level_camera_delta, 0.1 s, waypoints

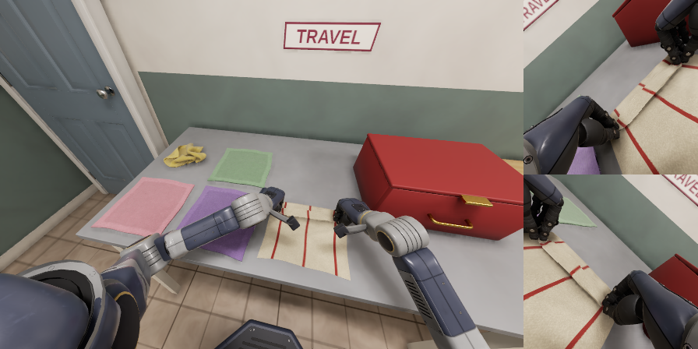R 260 515 332, -1 98 21, -6 -21 98, 0, tips 15 41 124, 22 51 126, 4 48 125, -13 47 122, -28 49 110. L 52 516 372, 9 98 18, -44 21 -87, 0, tips 17 -41 126, 22 -54 127, 7 -48 126, -12 -47 121, -28 -49 110. Base. Head 12 43. Camera 1336, 0 68 73, 100 0 0

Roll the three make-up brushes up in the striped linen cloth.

R500500501501500501500t501501497i499506500m500512500r500513500l498515501 L500500500501500500500t499497496i499498498m498491499r499485501l498487501 B500500500
